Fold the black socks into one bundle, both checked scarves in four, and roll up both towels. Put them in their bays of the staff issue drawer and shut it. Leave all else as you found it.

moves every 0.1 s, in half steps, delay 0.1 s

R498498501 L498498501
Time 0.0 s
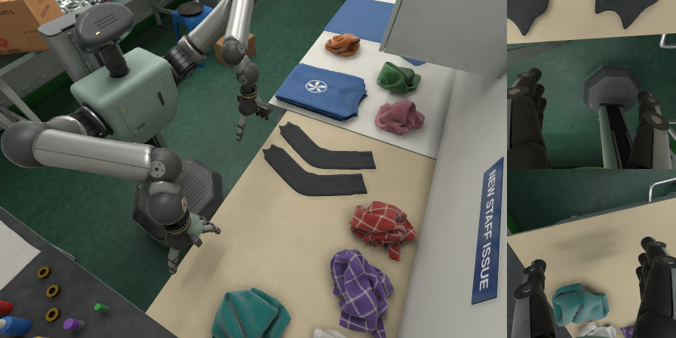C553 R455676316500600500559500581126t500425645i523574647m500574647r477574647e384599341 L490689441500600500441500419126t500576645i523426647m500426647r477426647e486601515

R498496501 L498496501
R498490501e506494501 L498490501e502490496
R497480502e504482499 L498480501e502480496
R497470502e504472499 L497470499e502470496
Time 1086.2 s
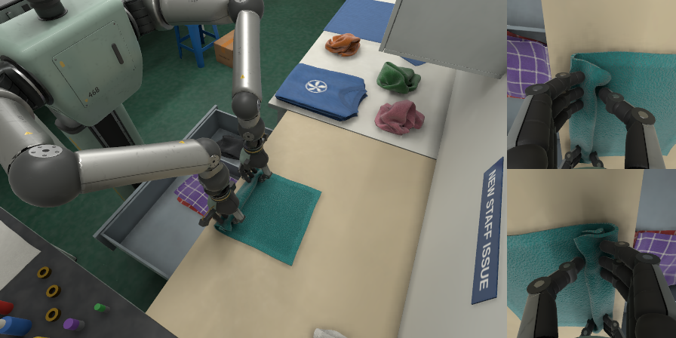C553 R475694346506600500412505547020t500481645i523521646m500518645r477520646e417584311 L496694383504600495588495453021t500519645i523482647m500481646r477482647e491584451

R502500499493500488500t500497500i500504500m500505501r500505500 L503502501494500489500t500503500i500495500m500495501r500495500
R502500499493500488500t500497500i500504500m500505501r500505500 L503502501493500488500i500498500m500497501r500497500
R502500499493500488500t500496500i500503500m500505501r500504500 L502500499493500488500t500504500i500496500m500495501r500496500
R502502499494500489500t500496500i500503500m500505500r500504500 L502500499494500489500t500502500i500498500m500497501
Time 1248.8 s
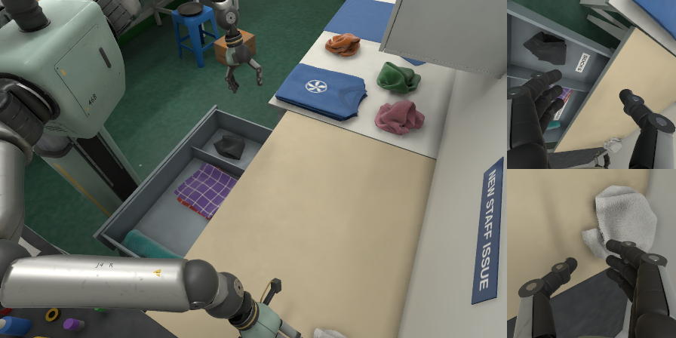C553 R513680263548584474574446461040t500471644i523528647m500528647r477528647e408591274 L487658466523594476596475491080t500549645i523452647m500452647r477452647e426578541

hold
R499498503
hold
hold
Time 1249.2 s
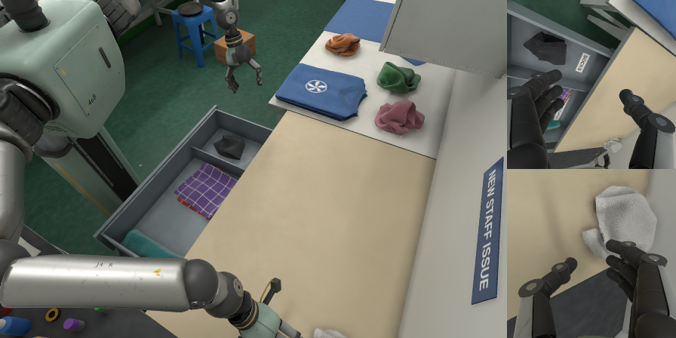C553 R513680263548584474574445461040t500471644i523528647m500528647r477528647e408591274 L487658466523594476596475491080t500549645i523452647m500452647r477452647e426578541

hold
R502502499
R506506498
R506508498
R506508498501500502500
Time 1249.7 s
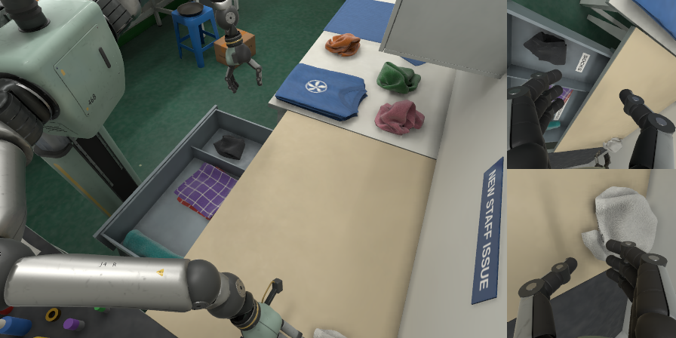C553 R514681263548584474574446461040t500471644i523528647m500528647r477528647e409592274 L487658466523594476596475491080t500549645i523452647m500452647r477452647e426578541

R506508498
R506508498
R506508498
R506508498
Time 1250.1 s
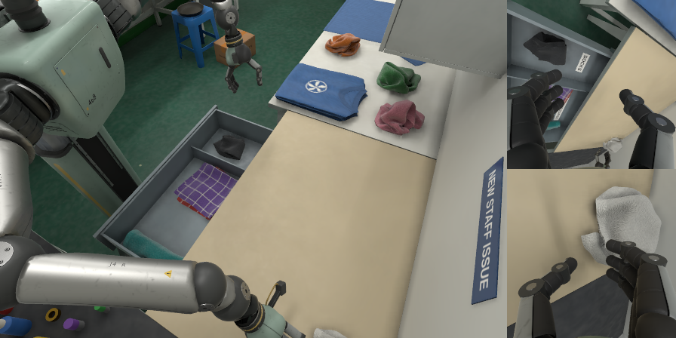C553 R516683262547584475575446461040t500471644i523528647m500528647r477528647e411593276 L487658466523594476596475491080t500549645i523452647m500452647r477452647e426578541

R506508498
R506508498501500502500
R506508498
R506508498
